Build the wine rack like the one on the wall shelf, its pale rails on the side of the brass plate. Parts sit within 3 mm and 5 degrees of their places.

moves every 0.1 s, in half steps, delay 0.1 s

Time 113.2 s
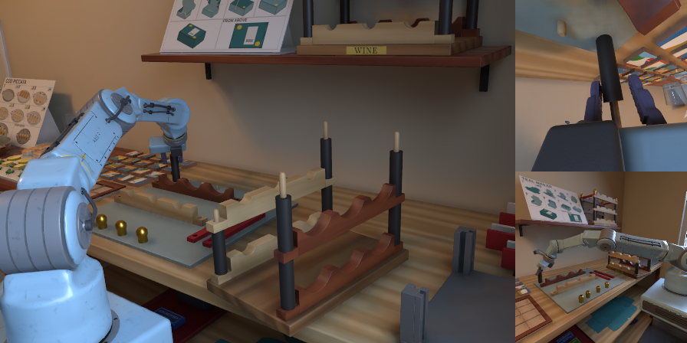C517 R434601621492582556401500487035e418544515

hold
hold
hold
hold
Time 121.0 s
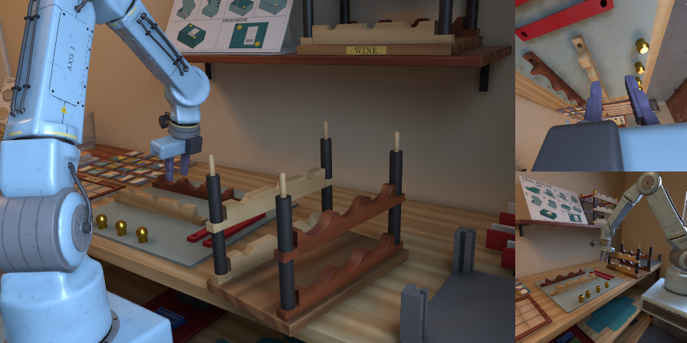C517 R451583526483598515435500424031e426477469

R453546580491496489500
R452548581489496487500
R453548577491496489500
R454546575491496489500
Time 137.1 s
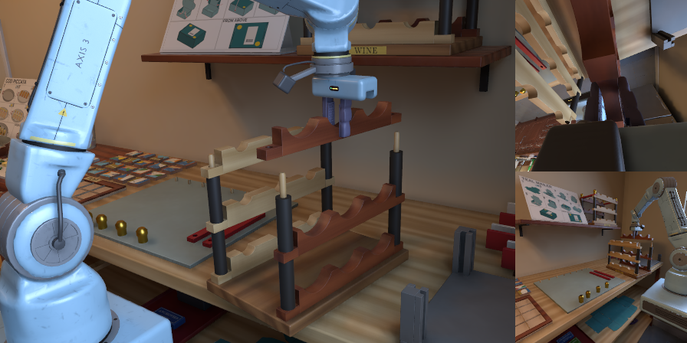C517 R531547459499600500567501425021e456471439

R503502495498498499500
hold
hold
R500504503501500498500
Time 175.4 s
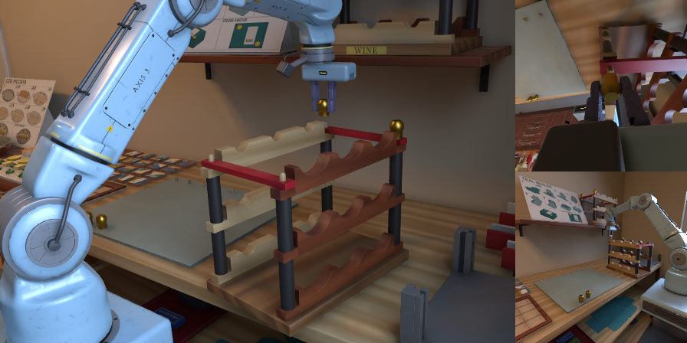C517 R530547514499600500580501440024e474486455

R500500500
hold
hold
R498506499501500498500
R497512500
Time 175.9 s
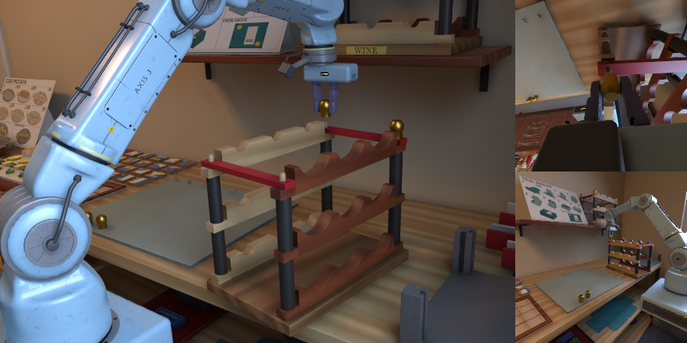C517 R530548514499600500580501440024e475487454

R499516502
R499518502
R500518500
R500516500
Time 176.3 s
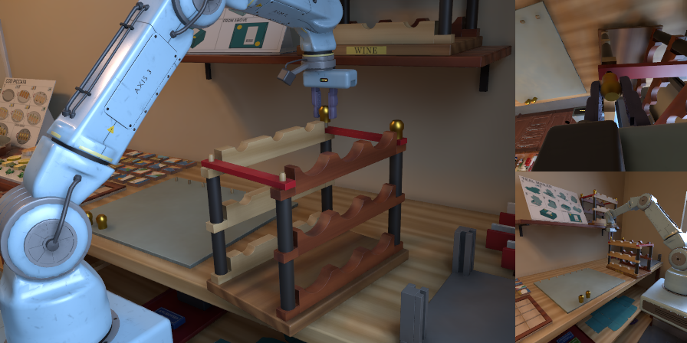C517 R530551514500600501580501440024e475486454

R500512500
hold
hold
hold
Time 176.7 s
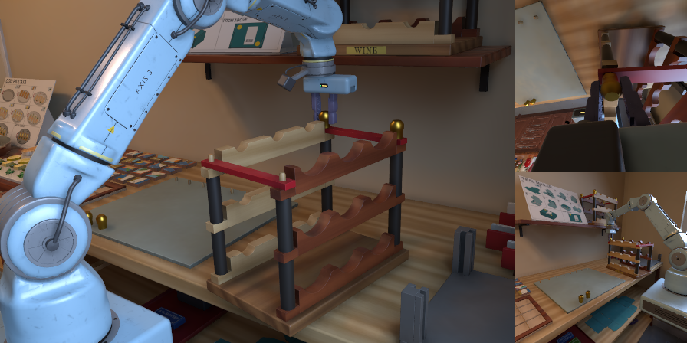C517 R530553514500600501580501440024e475487454

R500502500500500500512
hold
hold
hold
R497488500
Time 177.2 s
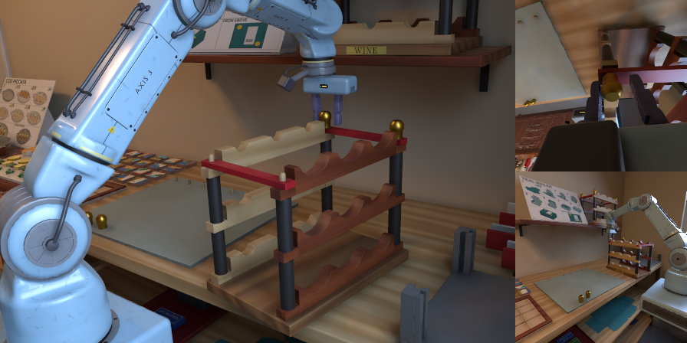C517 R530554514500600501580501440037e475487454

R493470503
R483460503
R473462503
R456474503
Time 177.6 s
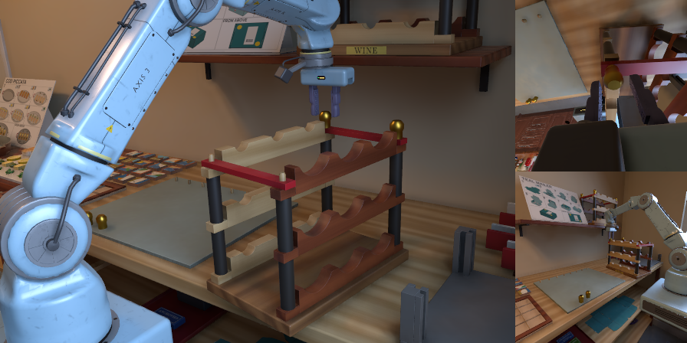C517 R528548514500600501580500440037e473485454

R438488505
R419502511
R406518515
R401532518
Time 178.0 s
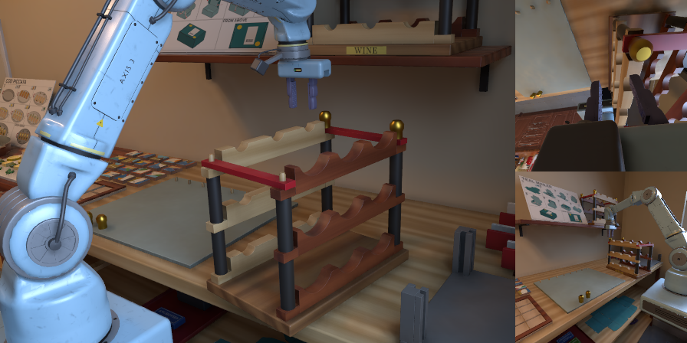C517 R515545515500600501580500440037e465479452

R401538518
R405542521
R406546522
R403548522
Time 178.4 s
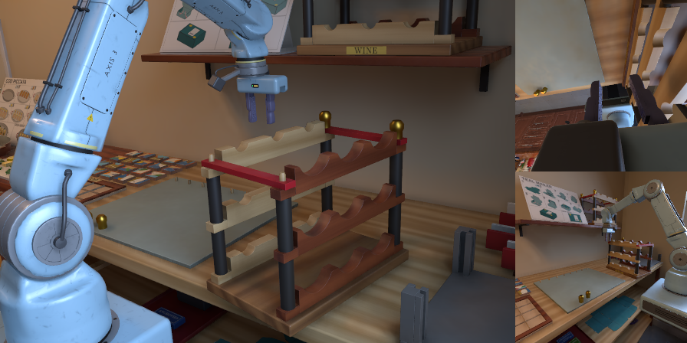C517 R493553519500600501580500440037e455475451

R406548522
R405550521
R406548522
R405550521
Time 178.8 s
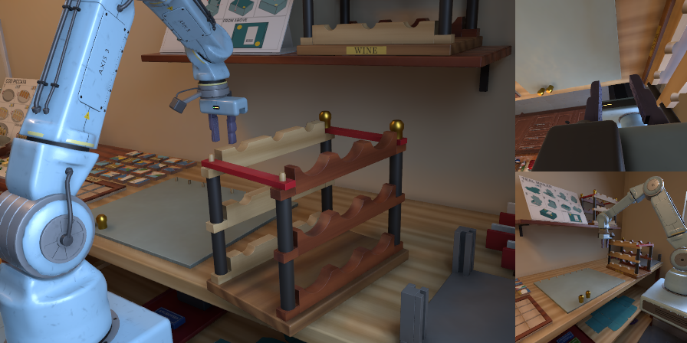C517 R472564524500600501580500440037e449474455

R407550520
R406550519
R407548520502500501500
R406550519
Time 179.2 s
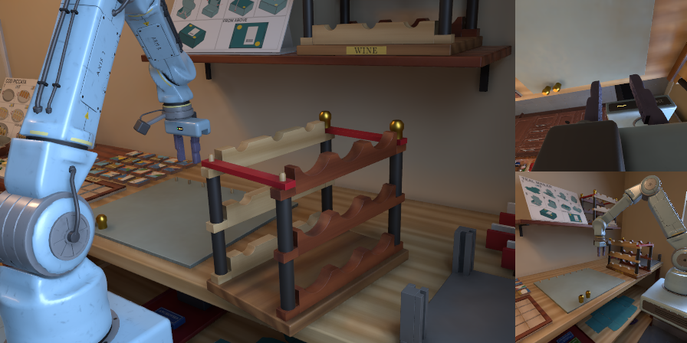C517 R451575528500600500580500440037e443476462

R406550519
R404550518
R405550516
R405550516
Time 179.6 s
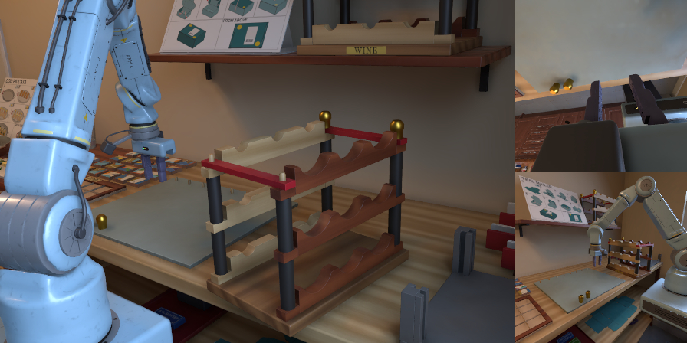C517 R430586532500600501580500440037e435480471

R406550519500500503500
R407548517e460534546
R408546516
R422540513
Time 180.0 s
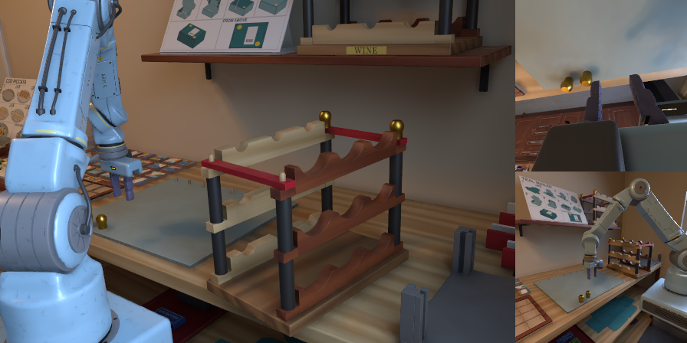C517 R409598536499600501580501439037e426487482

R441532510
R464518506
R484506501
hold
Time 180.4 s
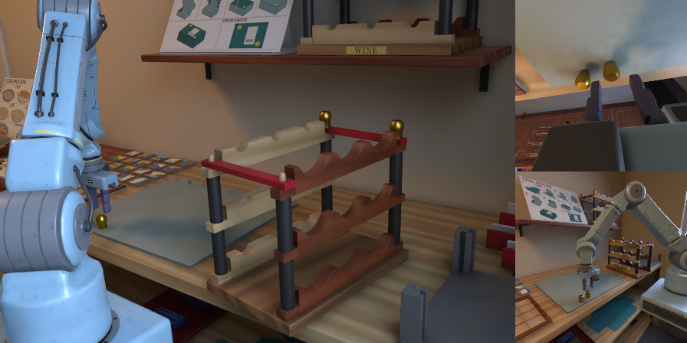C517 R395605538499600501580501439037e417492487

hold
hold
R503520500498500499500
R507538497
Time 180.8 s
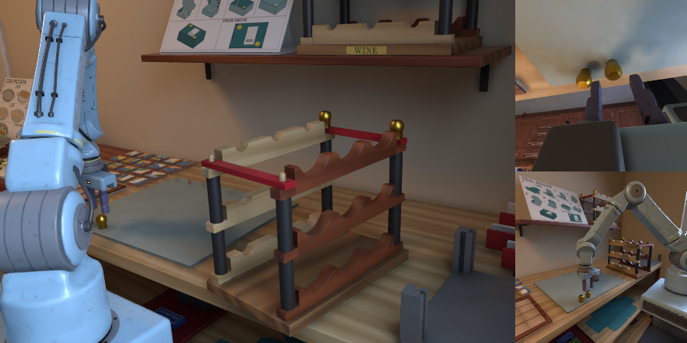C517 R395605538499600501580501439037e417492487

R507542497
R505534496
R501522498498500499500
R500508500
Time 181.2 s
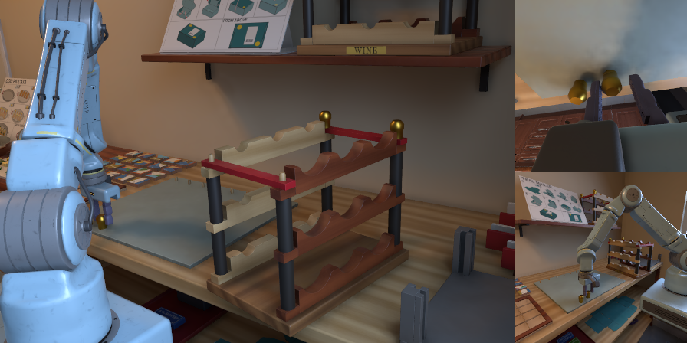C517 R396613537500600500580500439037e416497491

hold
R503498500500500500463
R500500500
hold
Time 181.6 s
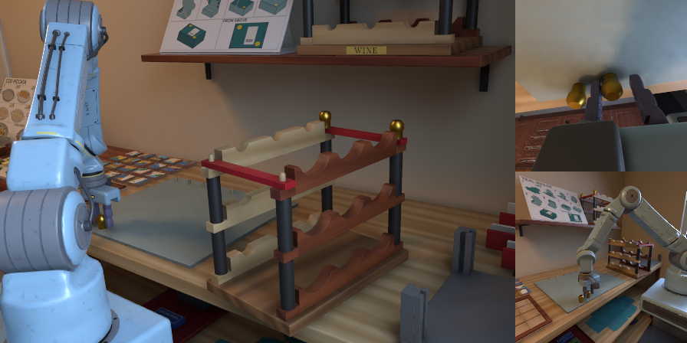C517 R396614537500600499580500439037e416497492

R500500500
hold
hold
R501498498
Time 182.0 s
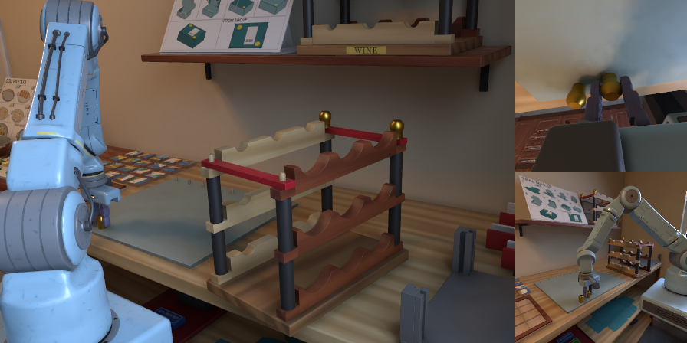C517 R396614537500600499580499439025e416497492

R506486487
R516470474500502500500
R530454455
R539446437500502500500
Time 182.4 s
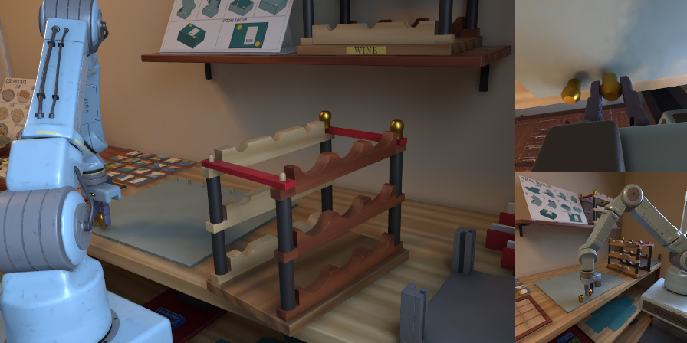C517 R398611534500600499579500439024e417494489

R547442430500502500500
R549442427500504500500
R552446427
R552446427498502499500
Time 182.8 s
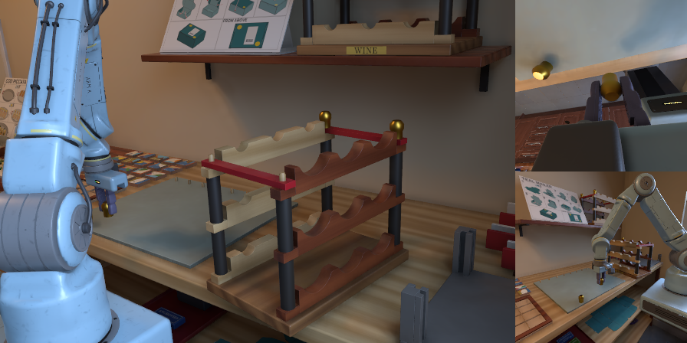C517 R408598520500600500578500437024e423481474

R554444428498502499500
R554446428500502500500
R554450430500504500500
R557448430
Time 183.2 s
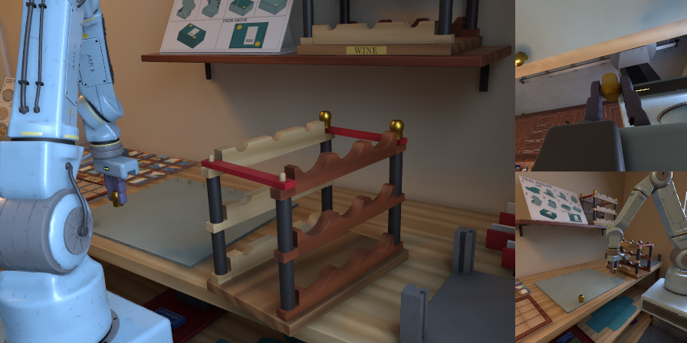C517 R420586504500600500577500436024e428470455

R558448428498502499500
R560450429498504499500
R561452431
R564452430499502502500
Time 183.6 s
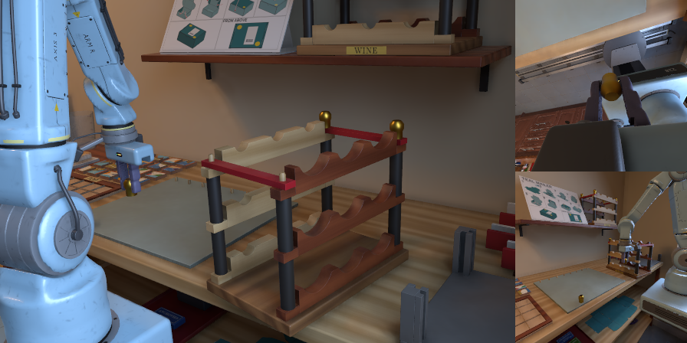C517 R432575488500600500575500434024e427463433

R563454432497502500500
R565454433498504499500
R566456434
R570456432500504500500
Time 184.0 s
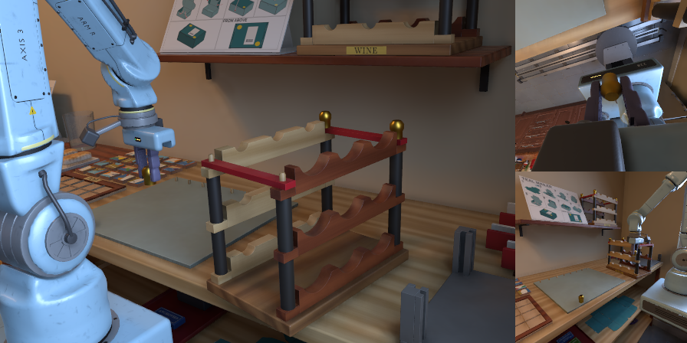C517 R446565473500600500574500432024e420462416

R573460434
R574462437498502499500
R577464439498502499500
R580466439498504499500
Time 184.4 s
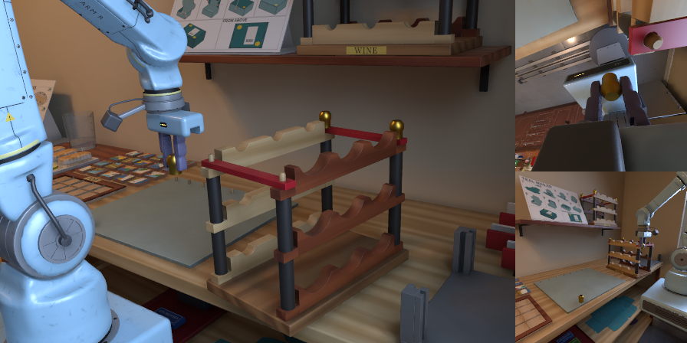C517 R462556459500600500572500431024e415462407

R582470440
R586472441498502499500
R586478444498504499500
R590484446
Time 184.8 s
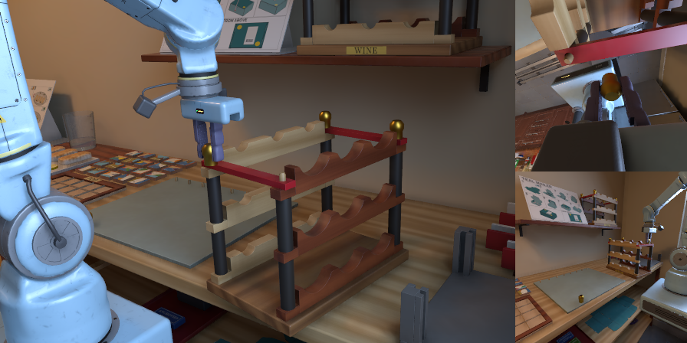C517 R479549445500600500571500430024e417462407

R590490449500502500500
R585496452500502500500
R568500462498502499500
R547502475498502499500
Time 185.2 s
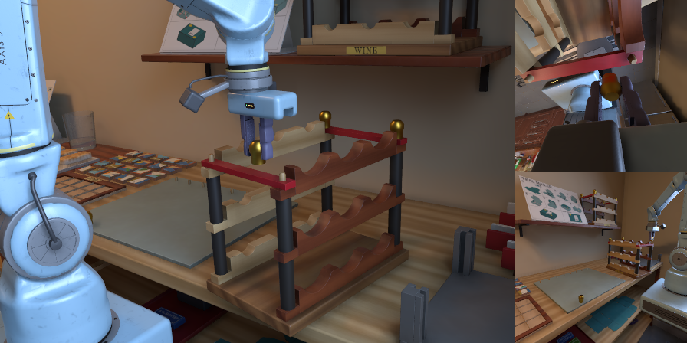C517 R499547434499600500570501428024e427462414

R522502489
hold
R500500500
R500500500
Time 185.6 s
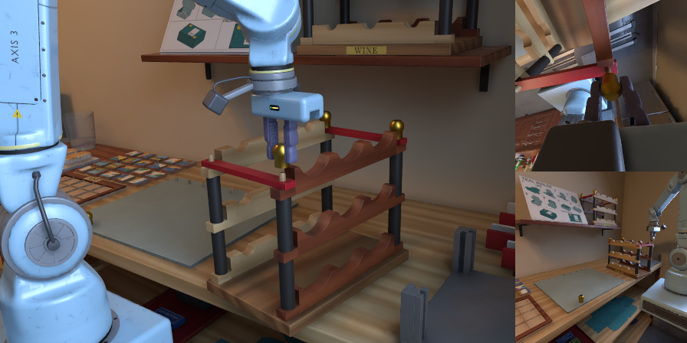C517 R505547431500600500569500427024e432462417

hold
R499506502501500498500
R499512502
R499514502503500500500
R499516502
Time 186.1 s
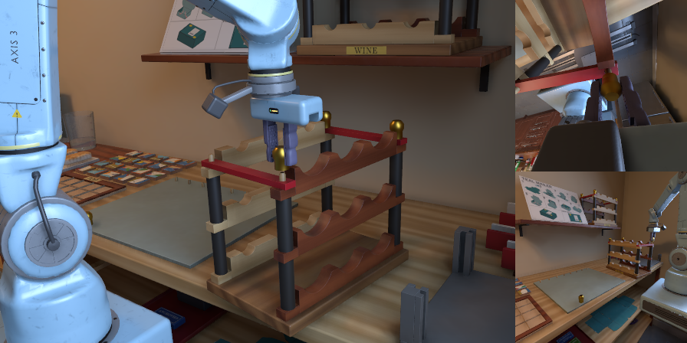C517 R505549431501600500569500428024e432462417

R500518500
R500518500
hold
R498502499
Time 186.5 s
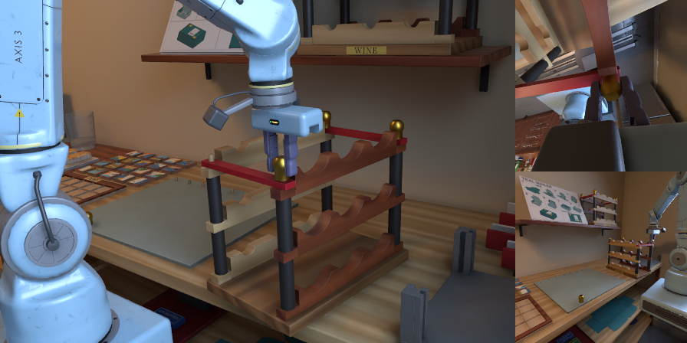C517 R505553431501600501569501428024e434462418

R500502500
hold
R500502500500500500512
hold
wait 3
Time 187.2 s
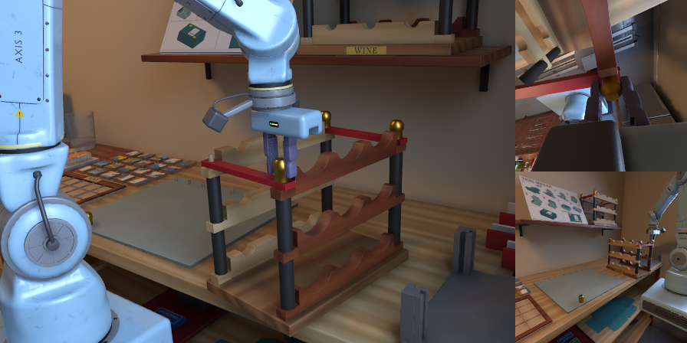C517 R505553431501600501569500428024e434462418

hold
hold
hold
R500498500
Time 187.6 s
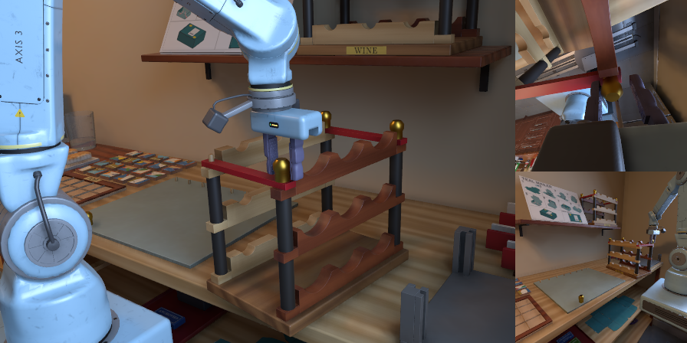C517 R505553431501600501569500428037e434462418

R496490499
R488484499
R476494495
R460508494
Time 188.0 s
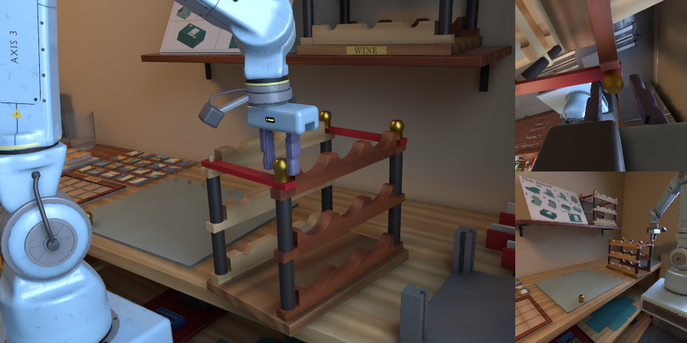C517 R503551431501600501569500427037e432462417

R442516506
R426520521500502500500
R417524542
R415524555500502500500
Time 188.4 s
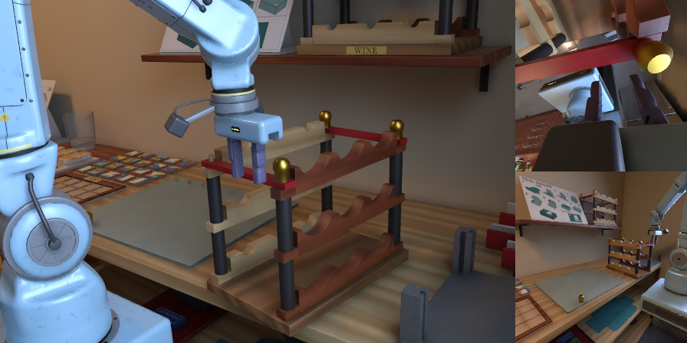C517 R489555433501600501568500427037e423462412

R418522564
R420522571500502500500
R422524575
R424526576500502503500
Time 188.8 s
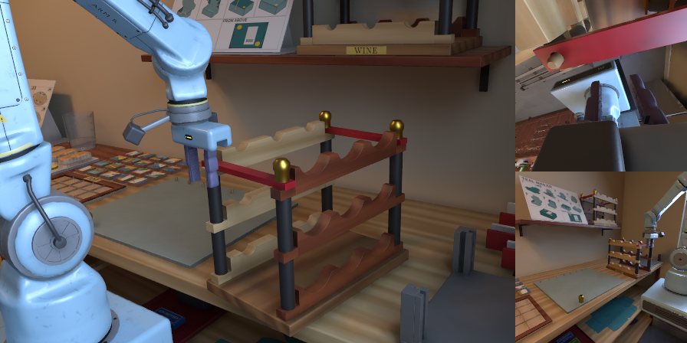C517 R471560448502600501567499426037e416462408

R426528577
R428528581502502501500
R431528581
R428530581502502501500
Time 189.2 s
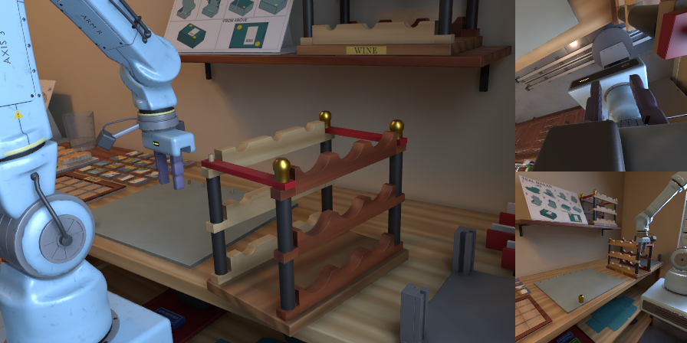C517 R454566465501600501566500425037e418462412

R431530581
R431530581
R432532582502502501500
R433534580
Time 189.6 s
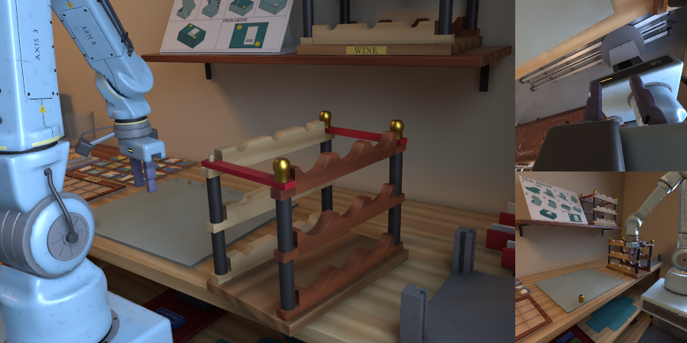C517 R439573482501600501565500424037e424462424

R435536581500502503500
R433536585
R432536582502502501500
R433538580
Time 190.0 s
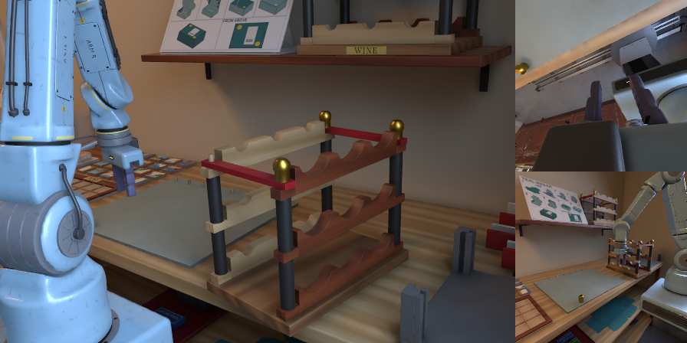C517 R424581499500600500564500423037e429466444

R435540581500502500500
R435540581
R436538577502502501500
R436538577
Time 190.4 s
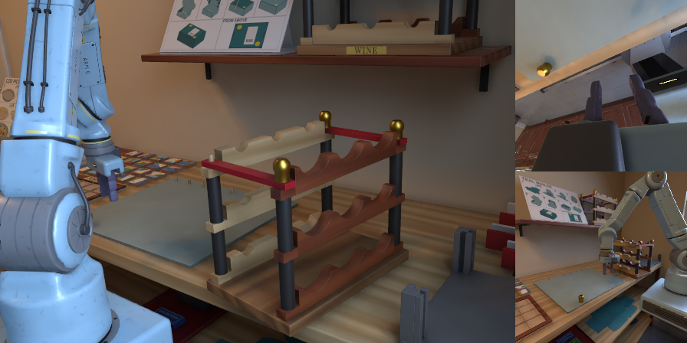C517 R409589516500600500563500422037e425474464

R435542579502502501500e471554575
R436542577500502500500e469558571
R439542577500502500500e464558568
R442540572e463556559
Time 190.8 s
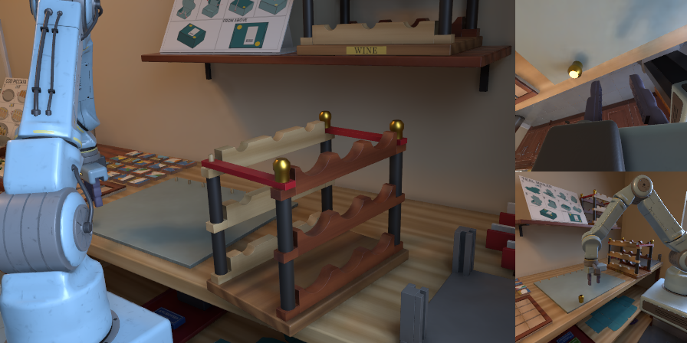C517 R395598533500600500562500421037e419486480

R452532557e470548545
R468522539
R485510518502502501500
hold
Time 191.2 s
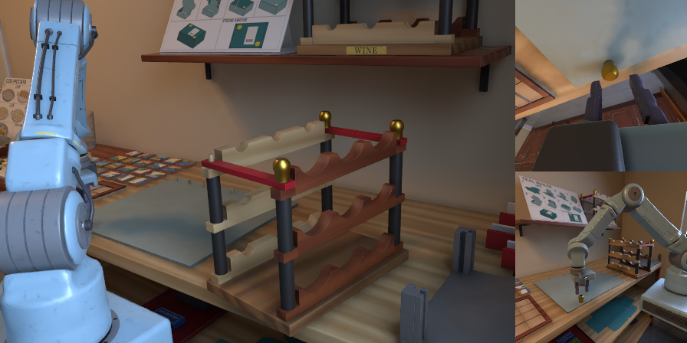C517 R385605544500600500561500421037e412496491

R500500500
hold
R500504500
R501518498
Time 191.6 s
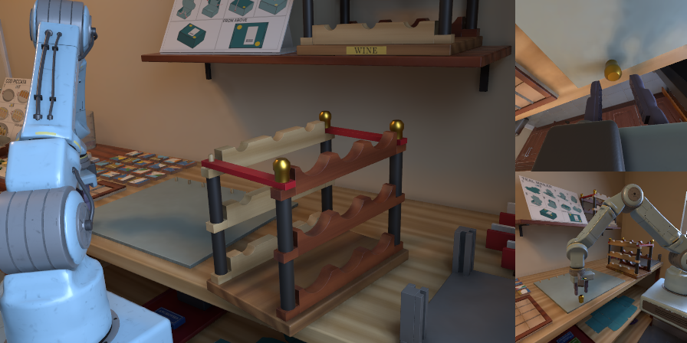C517 R385605545500600501561501421037e412497491

R504534498
R504540498498500499500
R502534497
R502520497
